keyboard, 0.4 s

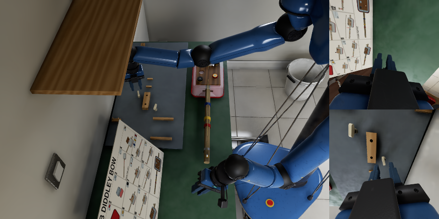R -221 1053 930, 0 100 0, -98 0 -20, 29. L 42 1020 382, -53 85 0, 84 53 -14, 15. Base. Camera 1142, -6 80 59, 100 8 0

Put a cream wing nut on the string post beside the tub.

R> f12 L> f12
